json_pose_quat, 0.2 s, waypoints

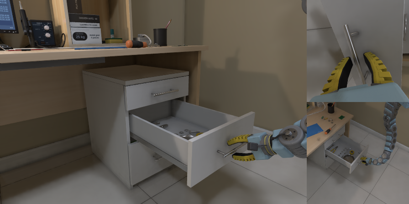R 94 243 49, 75 44 -49, 43 25 87, 35. Base. Camera -535 631 446, 95 -13 -28, -14 -99 -2
{"arm": {"position": [0.094, 0.243, 0.049], "rotation": [0.248, 0.430, 0.749, 0.439], "gripper": 0.035}, "base": [0.000, 0.000, 0.000]}

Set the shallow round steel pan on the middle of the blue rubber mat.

{"arm": {"position": [0.091, 0.242, 0.051], "rotation": [0.247, 0.430, 0.750, 0.438], "gripper": 0.034}}
